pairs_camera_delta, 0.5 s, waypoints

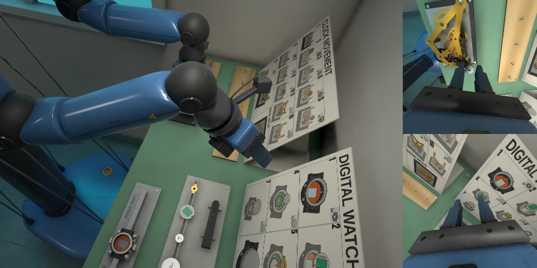R 113 41 524, 57 48 66, 52 42 -75, 38. L -31 -108 773, -5 58 81, 85 45 -27, 27. Base. Camera 1520, 5 -59 -81

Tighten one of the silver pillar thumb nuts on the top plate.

R: position x=+0 y=+0 z=+0 | L: position x=+1 y=+0 z=+0 rotation rx=+3.3 ry=-36.5 rz=-50.6 | base forward=+0 left=+0 turn_left=+0.0
